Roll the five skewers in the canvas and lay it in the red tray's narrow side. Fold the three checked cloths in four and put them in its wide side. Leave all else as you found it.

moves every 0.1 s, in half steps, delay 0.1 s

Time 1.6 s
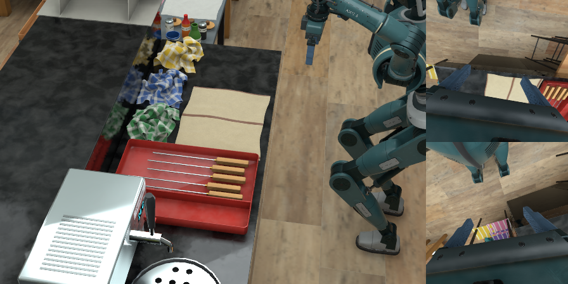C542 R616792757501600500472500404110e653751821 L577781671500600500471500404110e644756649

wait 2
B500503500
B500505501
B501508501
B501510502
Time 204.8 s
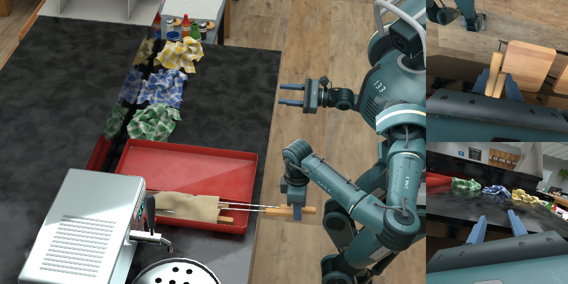C542 R556830680401502515512459590047e684845667 L559823538511599498482500402035e606778488

L544494492
L543494493
L546494493
L545494494
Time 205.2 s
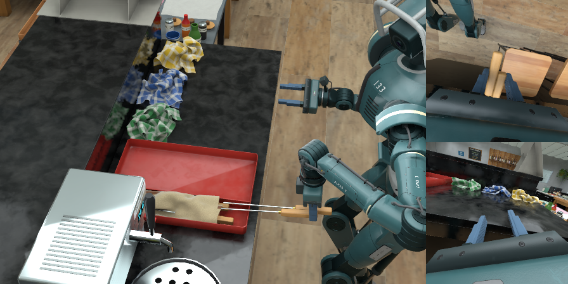C542 R556830679401502515512459590047e684845667 L570822536512599498482500402035e616776486

L541494494e542494495
L533492494e536498498
L527492496e528500497
L517490500501500503500
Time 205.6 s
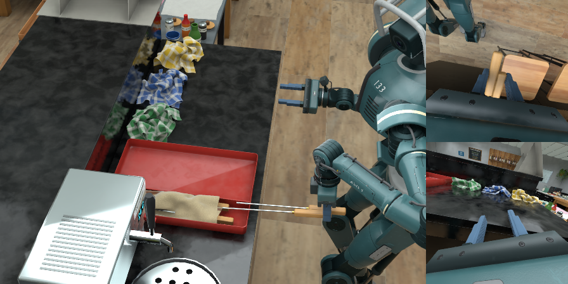C542 R556830679401502515512459590047e684845667 L578820535512599498482500402035e625774485

L511488502501500506500
L507484507501500506500
L506484509502500504500
L503490507501500503500
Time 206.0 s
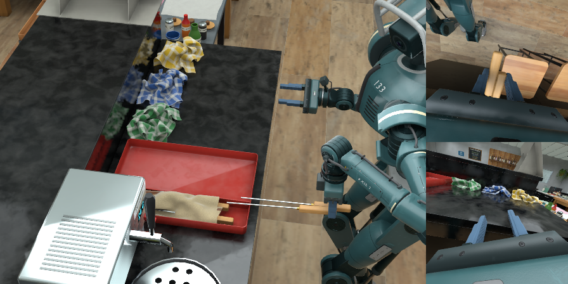C542 R556830679401502515512459590047e684845667 L580818536508600499482500402035e629774485

hold
hold
hold
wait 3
L498498503
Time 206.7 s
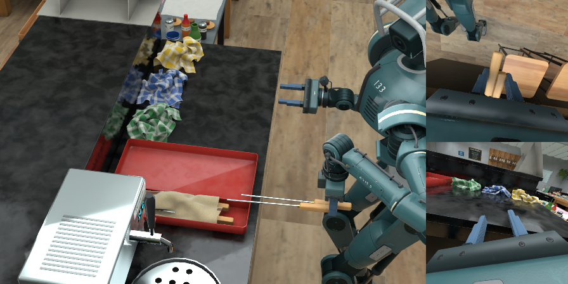C542 R556830679401502515512459590047e684845667 L581817537507600499482500402035e629774485

L493496522501498503500
L486496541
L480496551502498504500
L473496550501496506500
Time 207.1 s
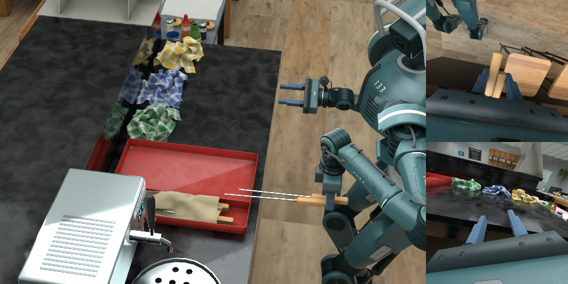C542 R556830679401502515512459590047e684845667 L578816543506600499483500401035e623775485

L470496545501496506500
L464498539502498504500
L456500533501498503500
L447500532
